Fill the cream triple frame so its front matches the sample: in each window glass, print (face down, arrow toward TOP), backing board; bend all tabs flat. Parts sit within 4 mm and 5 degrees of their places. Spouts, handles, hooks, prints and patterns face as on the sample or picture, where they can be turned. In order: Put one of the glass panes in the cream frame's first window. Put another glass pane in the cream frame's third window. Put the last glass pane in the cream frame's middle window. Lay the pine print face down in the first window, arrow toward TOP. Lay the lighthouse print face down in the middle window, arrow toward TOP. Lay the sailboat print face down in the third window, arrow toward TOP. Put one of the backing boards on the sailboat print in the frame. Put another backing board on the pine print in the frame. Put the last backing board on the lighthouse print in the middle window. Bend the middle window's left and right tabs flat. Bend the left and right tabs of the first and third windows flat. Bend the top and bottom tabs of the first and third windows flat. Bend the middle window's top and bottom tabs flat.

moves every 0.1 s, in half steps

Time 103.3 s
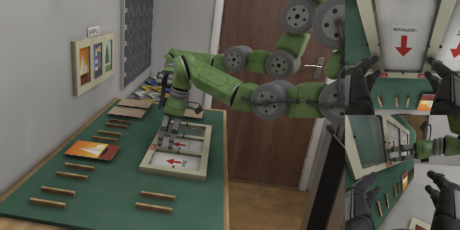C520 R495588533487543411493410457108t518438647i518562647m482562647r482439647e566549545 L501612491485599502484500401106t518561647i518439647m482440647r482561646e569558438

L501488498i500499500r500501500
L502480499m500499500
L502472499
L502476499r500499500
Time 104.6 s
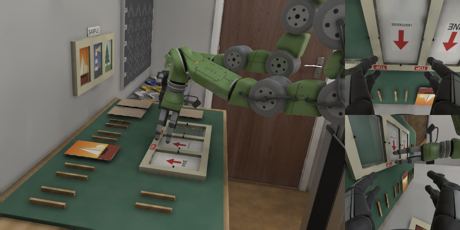C520 R495588533487543411493410457108t518438647i518562647m482562647r482439647e566549545 L498607489486599502484500401106t518561647i518439647m482440647r482561646e567555439

L460498477499500498500
L450498470499500496500
L441496466500500494500
L430498459500500494500
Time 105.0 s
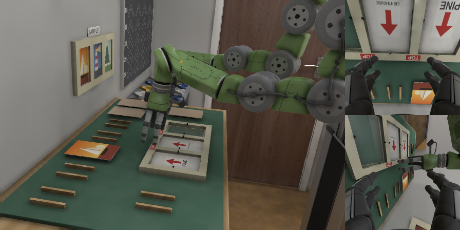C520 R495588533487543411493410457108t518438647i518562647m482562647r482439647e566549545 L486607483490599502484500401106t518561647i518439647m482440647r482561646e559553440

L421498454500500494500
L417496453500500494500
L417496453500500494500
L425496455499500496500
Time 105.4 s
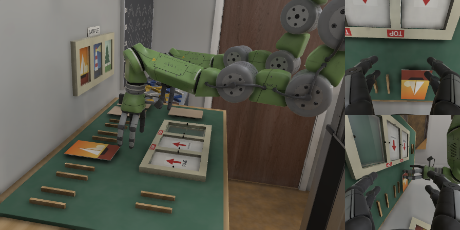C520 R495588533487543411493410457108t518438647i518562647m482562647r482439647e566549545 L468607474496600501484500401106t518561647i518439647m482440647r482561646e544547441

L432496459499500496500
L443500466499500496500
L453504473
L464508478498498499500
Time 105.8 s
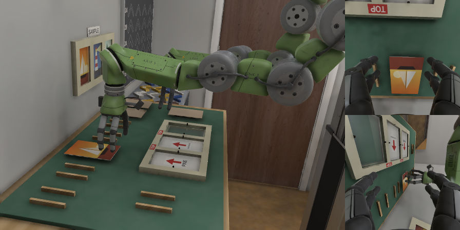C520 R495588533487543411493410457108t518438647i518562647m482562647r482439647e566549544 L456607467499600500484500401106t518561647i518439647m482440647r482561646e531541440

L475510483
L485510488500500500500
L494508492
L499504498
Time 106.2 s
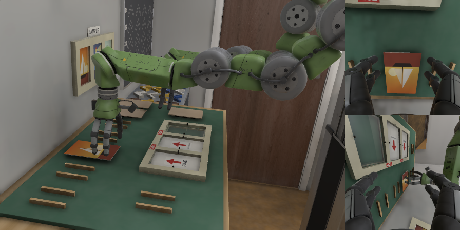C520 R495588533487543411493410457108t518438647i518562647m482562647r482439647e566549544 L453610465500600500484500401106t518561647i518439647m482440647r482561646e526539440

L502500499
hold
hold
L502504499
